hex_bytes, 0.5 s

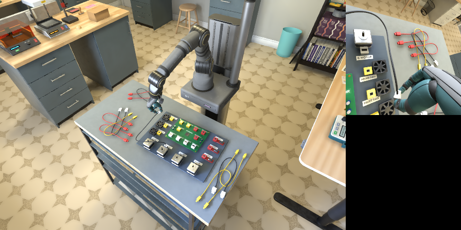R -114 794 767, 44 90 6, -90 44 8, 5, tips 9 28 104, 13 54 105, 6 38 54. Base. Camera 1758, -4 73 68, 100 5 0

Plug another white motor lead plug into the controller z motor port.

88A7888208BBC286E4FFF800800800800800800800800800800800800
